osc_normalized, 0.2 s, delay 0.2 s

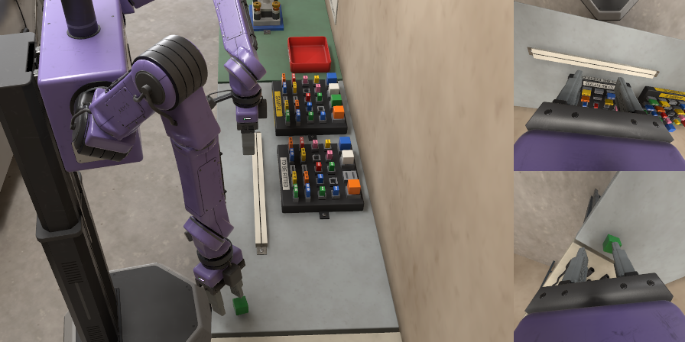R 258 -449 925, 11 -14 -98, 79 61 0, 46. L 380 -79 1024, 2 -1 -100, 18 98 0, 60. Base. Camera 176 -1152 1987, 15 70 -70, 98 -21 -1

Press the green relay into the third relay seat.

[0.008, -0.003, 0.000, 0.003, -0.009, -0.214, 0.03, 0.000, 0.000, 0.000, 0.000, 0.000, 0.000, -0.27, 0.000, 0.000, 0.000]
